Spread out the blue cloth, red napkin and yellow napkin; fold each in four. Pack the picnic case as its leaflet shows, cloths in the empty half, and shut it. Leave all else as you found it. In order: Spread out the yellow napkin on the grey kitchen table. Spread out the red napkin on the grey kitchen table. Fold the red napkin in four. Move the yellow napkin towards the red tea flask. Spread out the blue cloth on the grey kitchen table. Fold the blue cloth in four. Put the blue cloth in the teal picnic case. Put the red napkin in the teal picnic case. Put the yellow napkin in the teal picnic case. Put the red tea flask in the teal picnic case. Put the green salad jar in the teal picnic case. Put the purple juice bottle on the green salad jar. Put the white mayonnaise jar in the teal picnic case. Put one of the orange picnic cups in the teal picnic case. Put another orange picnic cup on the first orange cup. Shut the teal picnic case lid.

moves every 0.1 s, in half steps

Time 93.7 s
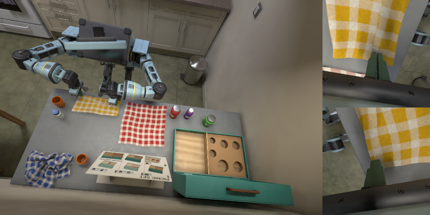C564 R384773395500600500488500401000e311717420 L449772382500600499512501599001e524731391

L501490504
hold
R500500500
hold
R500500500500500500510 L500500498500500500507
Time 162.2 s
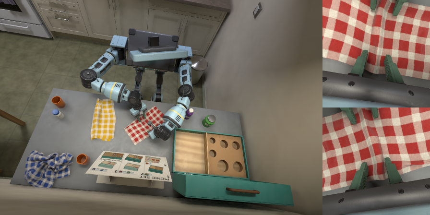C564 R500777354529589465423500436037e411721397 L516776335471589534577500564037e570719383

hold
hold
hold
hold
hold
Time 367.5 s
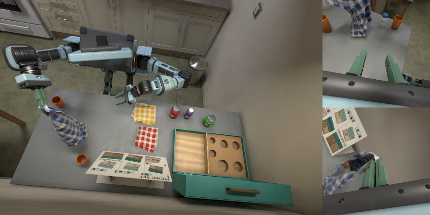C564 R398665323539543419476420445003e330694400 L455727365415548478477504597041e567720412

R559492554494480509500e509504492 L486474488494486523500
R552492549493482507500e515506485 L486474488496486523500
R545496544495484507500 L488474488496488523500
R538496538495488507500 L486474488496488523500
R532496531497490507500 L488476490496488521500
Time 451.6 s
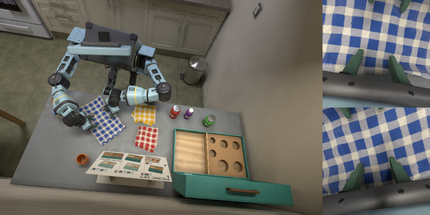C564 R417777343531592524561500421055e360736396 L438776359469592476439500579055e531713379

hold
L500502500
hold
hold
L500504500
L500506500
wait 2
R500506500502500500494 L500506500502500500494
hold
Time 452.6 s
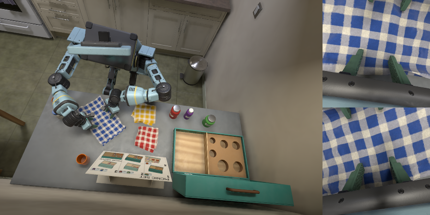C564 R417777343531592524561500421052e360736396 L438776359469592476439500579055e531713378

hold
hold
R500506500500500500494 L500506500500500500494
hold
hold
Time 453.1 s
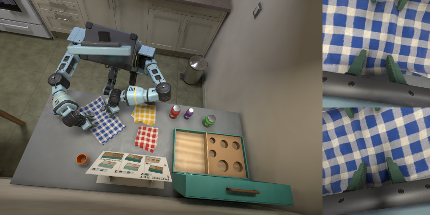C564 R417777343532592523561499421044e360737396 L438776360469592475439500579044e531713378

hold
R500506500500500502495 L500506498502500500495
hold
R500506500500500500497
hold
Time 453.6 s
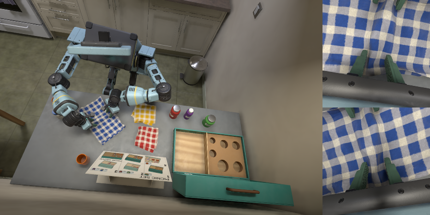C564 R417777343531592523561499421036e360737396 L438776359469592476439500579039e531713378

hold
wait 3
R500506500502500502503
hold
hold
R498506500500500500497
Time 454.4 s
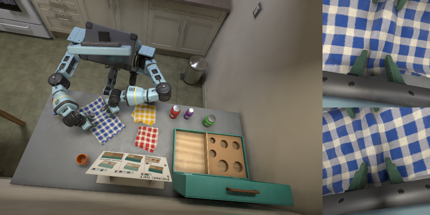C564 R417777343531592524561500421039e360736396 L438776359469592476439500579039e531713378

hold
hold
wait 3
R500506498500500500503
hold
R500506500500500502497
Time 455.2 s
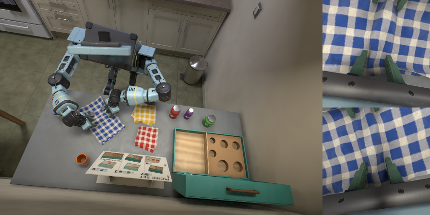C564 R417777343532592523561499421039e360737396 L438776359469592476439500579039e531713378

hold
hold
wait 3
R500506500502500500503
hold
hold
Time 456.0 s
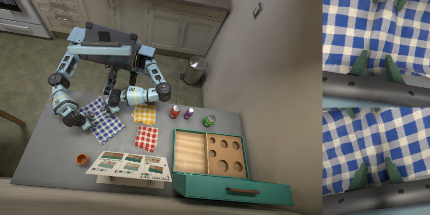C564 R417777343531592524561500421039e360737396 L438776359469592476439500579039e531713378

R500506500500500500497
hold
hold
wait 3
R500506498500500502503
hold
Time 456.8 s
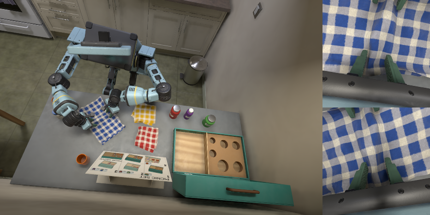C564 R417777343531592523561500421039e360737396 L438776359469592476439500579039e531713378

hold
R500506500500500500497
hold
hold
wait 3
R500506500502500500503
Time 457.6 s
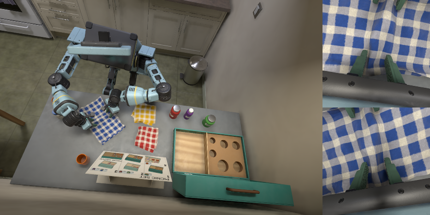C564 R417777343531592523561499421036e360737396 L438776359469592476439500579039e531713378

hold
hold
R500506500500500500497
hold
hold
hold
